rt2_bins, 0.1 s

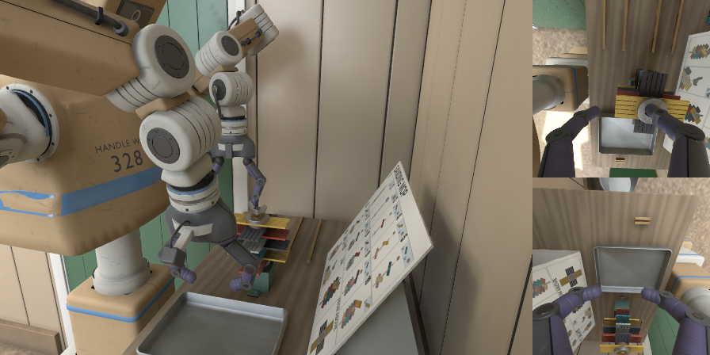R 340 -226 171, 0 26 -97, -100 1 0, 52, tips 0 -34 133, 0 34 133. L 277 47 192, 0 0 -100, 100 9 0, 64, tips 0 43 146, 0 -38 146. Base. Camera 522 -631 465, -24 93 -29, 97 25 0

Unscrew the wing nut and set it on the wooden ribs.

0 128 128 128 128 128 128 150 128 128 128 128 128 128 132 119 128 128 127 134 135 128 127 128 128 128 128 128 128 128
